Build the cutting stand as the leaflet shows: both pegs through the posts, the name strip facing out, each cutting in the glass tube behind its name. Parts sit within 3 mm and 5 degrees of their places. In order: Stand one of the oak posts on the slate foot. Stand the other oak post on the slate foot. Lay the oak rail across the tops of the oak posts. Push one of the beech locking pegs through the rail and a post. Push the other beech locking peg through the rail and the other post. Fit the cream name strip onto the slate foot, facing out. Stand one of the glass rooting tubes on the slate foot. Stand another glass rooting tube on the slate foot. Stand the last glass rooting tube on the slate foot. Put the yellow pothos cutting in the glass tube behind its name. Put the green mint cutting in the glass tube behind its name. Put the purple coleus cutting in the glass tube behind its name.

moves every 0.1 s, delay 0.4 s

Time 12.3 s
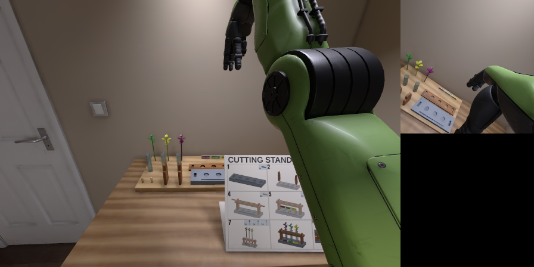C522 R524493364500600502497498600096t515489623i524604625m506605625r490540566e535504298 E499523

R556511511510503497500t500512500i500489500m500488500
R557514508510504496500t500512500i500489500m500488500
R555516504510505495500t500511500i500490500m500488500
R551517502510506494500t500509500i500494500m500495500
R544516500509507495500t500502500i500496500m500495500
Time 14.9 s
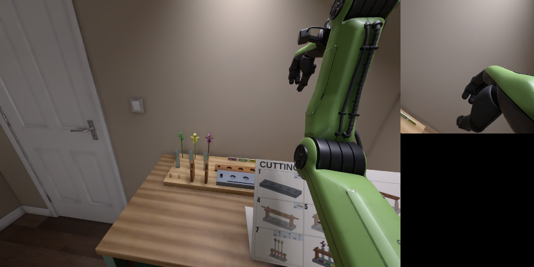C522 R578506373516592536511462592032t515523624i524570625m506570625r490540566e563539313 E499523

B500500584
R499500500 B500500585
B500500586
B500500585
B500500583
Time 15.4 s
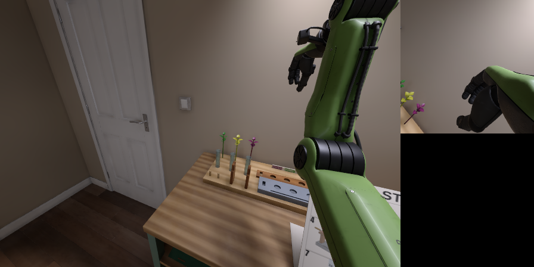C522 R578506373516592536511462592032t515523624i524570625m506570625r490540566e560539315 E499523

B500500581
B500500578
B500500574
R500499500 B500500569
B500500564
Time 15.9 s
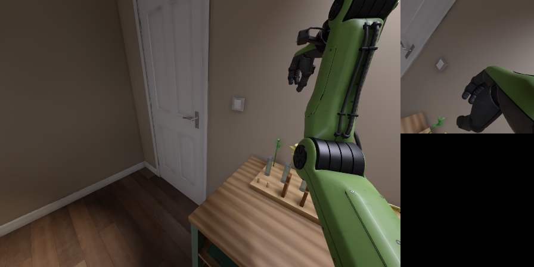C522 R578506373516592536511462592032t515523624i524570625m506570625r490540566e560539315 E499523

B500500558
B500500551
R500499499 B500500543
B500500535
R501500499 B500500527
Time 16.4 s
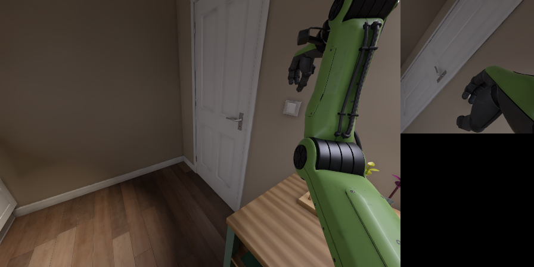C522 R578506374516592536511462592032t515523624i524570625m506570625r490540566e561539314 E499523

B500500520
R501500500 B500500511
R501499499 B503500504
R501499499 B514500500
B530500499
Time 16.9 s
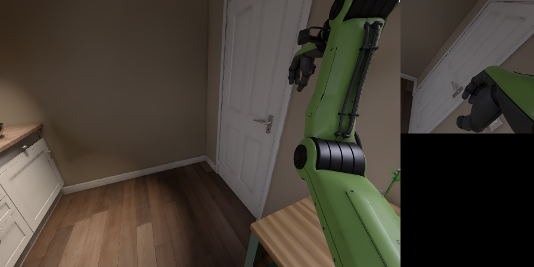C522 R578506373516592536511462592032t515523624i524570625m506570625r490540566e563539313 E499523

B544500499
B552500500
B553500500
B547500500
B535500500
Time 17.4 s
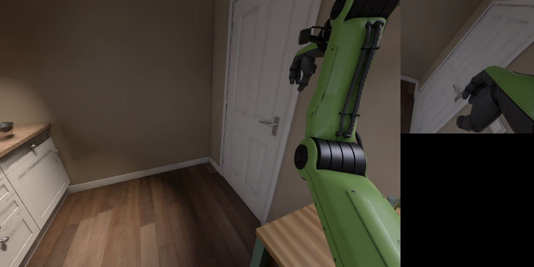C522 R579505373516592537511462592032t515523624i524570625m506570625r490540566e563539317 E499523

B518500500
B505500495
B499500484
B499500468
R502501500500500500500 B499500454
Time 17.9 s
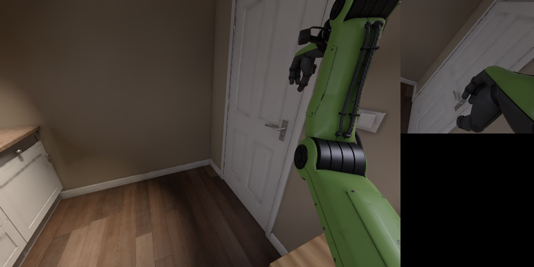C523 R578506373516592535511463592032t515523624i524570625m506570625r490540566e564539312 E499523

B500500442
R502500499 B500500434
B500500428
B500500425
B500500426
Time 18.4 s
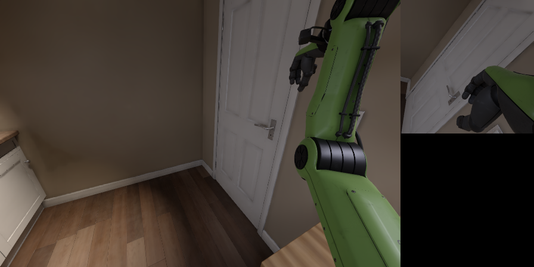C522 R579506373516592536511462592032t515523624i524570625m506570625r490540566e566539311 E499523

B500500429
B500500437
B500500447
B500500459
R498500501 B500500473
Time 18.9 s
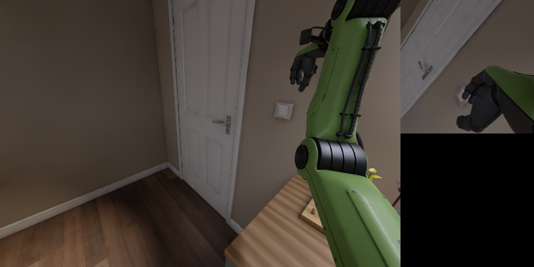C522 R579506373516592536511462592032t515523624i524570625m506570625r490540566e566539311 E499523

B500500488
R497500501
R498500501
hold
hold
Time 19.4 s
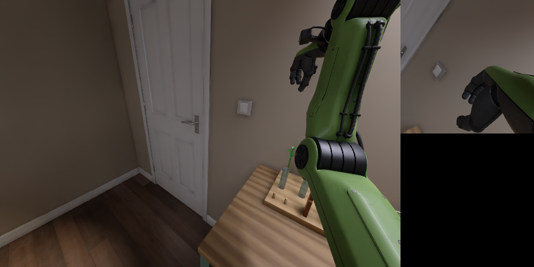C522 R579506373516592536511462592032t515523624i524570625m506570625r490540566e564539313 E499523

R508495495502502501500
R516489490503505502500
R524484484505507504500
R531482479506509504500
R538478473509511505500
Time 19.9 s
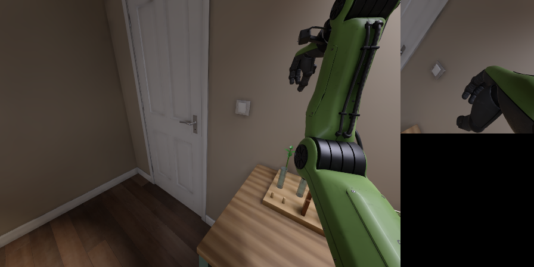C522 R579506373516592536511462592032t515523624i524570625m506570625r490540566e564539313 E499523

R544475468510513506500
R547474463512514507500
R548476460512514507500
R547478458513514507500
R546479457514514506500
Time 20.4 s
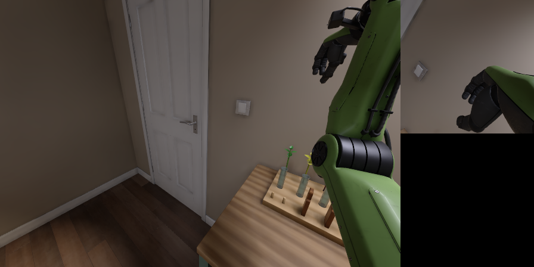C522 R597494361515587546531451582032t515523624i524570625m506570625r490540566e575535308 E499523

R545481455514514506500
R544483454514514505500
R543484453515515505500
R543486452516515504500
R542487451517516503500
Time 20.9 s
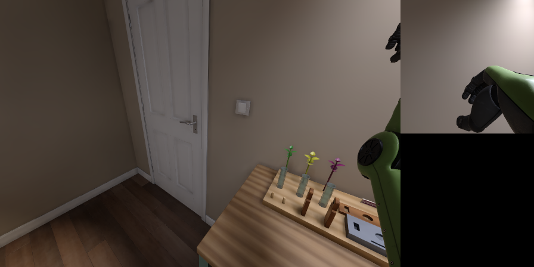C522 R619483342518577561554441560032t515523624i524570625m506570625r490540566e590531298 E499523

R540488450517516503500
R538489449517516501500
R537489448518516500500
R536489449519517497500
R535487449519518494500
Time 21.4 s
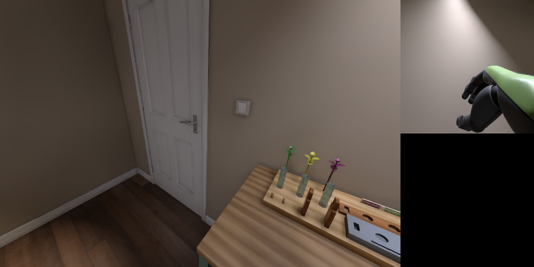C522 R644473314533557575572433520032t515523624i524570625m506570625r490540566e603534286 E499523

R532485451518519489500
R528481455518519485500
R519477467515517479500
R509475482510513475500
R497476501504508472500
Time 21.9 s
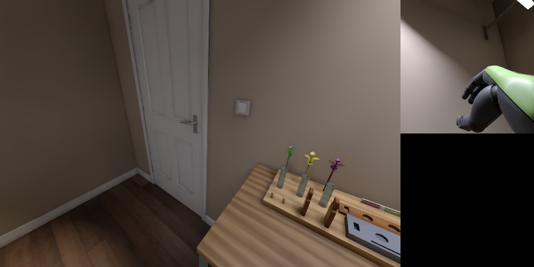C522 R663466290557531576567429478032t515523624i524570625m506570625r490540566e616543271 E499523

R489478516498503471500
R483484529493499472500
R479490537490495476500
R476495543488493478500
R473502550485491478500
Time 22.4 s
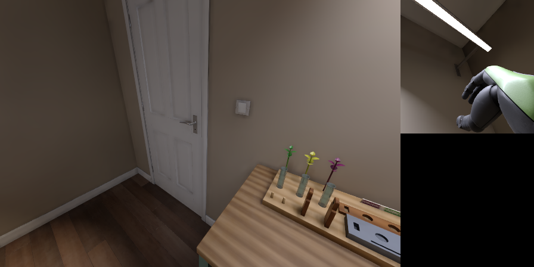C522 R669453279577488563526416452032t515523624i524570625m506570625r490540566e626554249 E499523

R471509556482489479500
R471516555481488482500
R471521552480488485500
R472526551480488487500
R473530549479488489500
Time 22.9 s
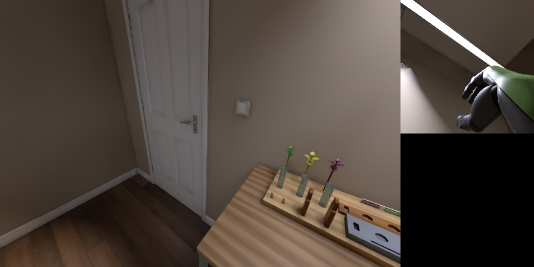C522 R656450301560472575490404473032t515523624i524570625m506570625r490540566e627549233 E499523

R474535547478488490500
R474538544478488491500
R474541541478489492500
R475544538478489493500
R476546535478489494500
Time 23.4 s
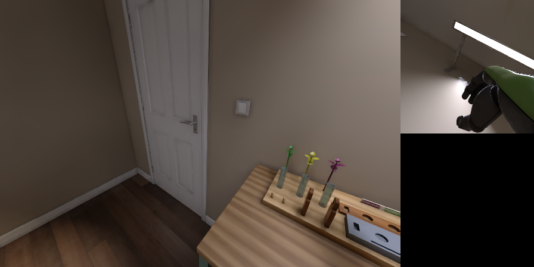C522 R640463328536490593467405503032t515523624i524570625m506570625r490540566e624537227 E499523

R476548532477490495500
R477551529477491496500
R477553525477491496500
R478554521477491497500
R479555518476492497500
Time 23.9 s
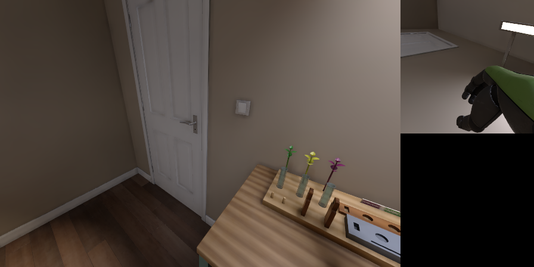C522 R625489348517525595452418530032t515523624i524570625m506570625r490540566e620525231 E499523

R479557515476492497500
R480559512476492498500
R481560509476493498500
R483561505476493498500
R484561502477493498500
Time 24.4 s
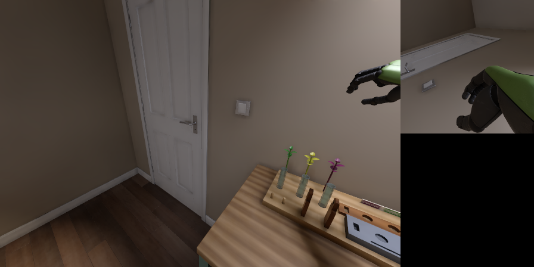C522 R612523360505565576439442554032t515523624i524570625m506570625r490540566e614515242 E499523

R485561499477494499500
R487561495477494499500
R489562492478494499500
R492561490479495499500
R496557488481495499500
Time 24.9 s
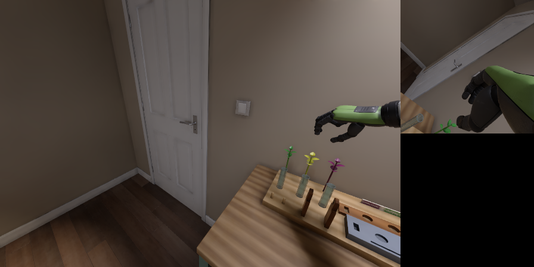C522 R604553361500589546431467564032t515523624i524570625m506570625r490540566e609512257 E499523

R500549488485496499500
R502538489489497500500
R503526492493498500500
R502516495
R501507498499500500500
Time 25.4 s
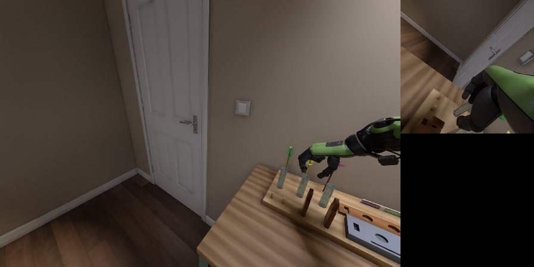C522 R600585354499600509424493565032t515523624i524570625m506570625r490540566e605517271 E499523

hold
hold
hold
R499504500
R499508499499500500500
